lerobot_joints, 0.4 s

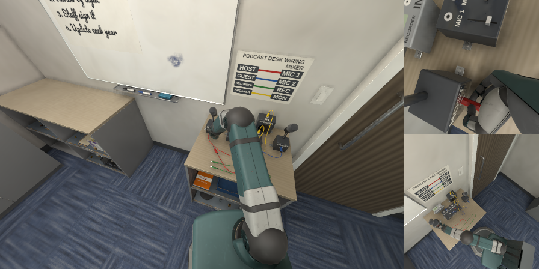R joints -8 55 90 4 142, 737 105 34, 76 48 -43, -16 -52 -84, 1, tips 15 35 105, 18 58 108, 6 45 63. Torso joints 659. Base. Camera 16 174 790, 68 -1 -74, -2 -100 0
{"j1.pos": -8.0, "j2.pos": 55.4, "j3.pos": 89.6, "j4.pos": 3.7, "j5.pos": 142.3, "grip.pos": 1, "thumb_x.pos": 15.0, "thumb_y.pos": 35.2, "thumb_z.pos": 104.9, "index_x.pos": 18.3, "index_y.pos": 57.6, "index_z.pos": 108.3, "middle_x.pos": 6.4, "middle_y.pos": 45.1, "middle_z.pos": 62.6, "t1.pos": 659.0, "forward.pos": 0.0, "left.pos": 0.0, "turn_left.pos": 0.0}

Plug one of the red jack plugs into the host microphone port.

{"j1.pos": -7.7, "j2.pos": 55.6, "j3.pos": 89.1, "j4.pos": 3.5, "j5.pos": 141.8, "grip.pos": 1, "thumb_x.pos": 21.0, "thumb_y.pos": 57.9, "thumb_z.pos": 90.1, "index_x.pos": 24.4, "index_y.pos": 33.4, "index_z.pos": 90.0, "middle_x.pos": 6.4, "middle_y.pos": 44.4, "middle_z.pos": 62.7, "t1.pos": 659.0, "forward.pos": 0.3, "left.pos": 0.0, "turn_left.pos": -0.1}
